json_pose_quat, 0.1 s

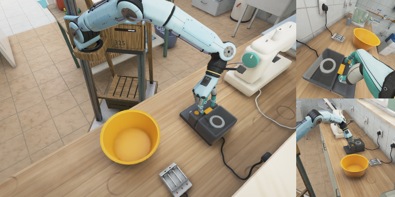R 550 589 109, 24 24 -94, 71 -71 0, 31, tips 15 15 124, 15 78 125, 6 44 74, -10 40 65, -21 39 59. Camera 1024 423 723, -62 -12 -78, -16 99 -2
{"arm": {"position": [0.550, 0.589, 0.109], "rotation": [0.066, -0.910, -0.376, -0.160], "gripper": 0.031, "thumb": [0.015, 0.015, 0.124], "index": [0.015, 0.078, 0.125], "middle": [0.006, 0.044, 0.074], "ring": [-0.010, 0.040, 0.065], "little": [-0.021, 0.039, 0.059]}}

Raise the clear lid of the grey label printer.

{"arm": {"position": [0.550, 0.589, 0.102], "rotation": [0.066, -0.910, -0.377, -0.160], "thumb": [0.015, 0.014, 0.124], "index": [0.015, 0.079, 0.125]}}
